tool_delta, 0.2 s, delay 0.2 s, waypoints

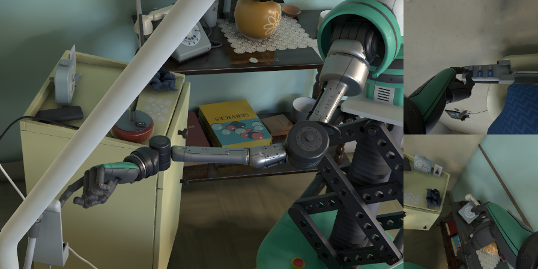R 202 807 1748, 0 100 0, -85 0 53, 96, tips 15 -12 123, 21 106 124, 4 106 125, -13 107 122, -28 104 102. L -148 981 994, -17 32 -93, 89 45 -1, 0, tips 33 -78 94, 28 -110 121, 5 -40 64, -10 -38 59, -22 -38 55. Camera 1913, 5 61 79, 100 -8 0

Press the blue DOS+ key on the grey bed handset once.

R499500500500500500500 L504503485499500500500t500499500i501500500m500500500r500500500l500500500
